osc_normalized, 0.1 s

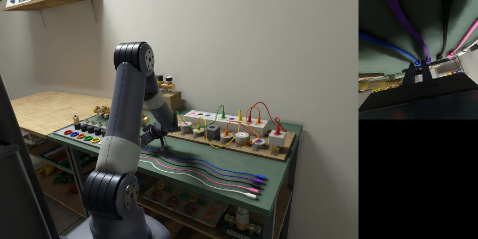R 457 274 877, 1 80 -60, -100 1 0, 18. Base. Camera -235 -432 1362, 77 53 -37, 54 -84 -8

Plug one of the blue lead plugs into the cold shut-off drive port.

[0.000, 0.000, 0.000, 0.000, 0.000, 0.000, 0.67, 0.000, 0.000, 0.000]
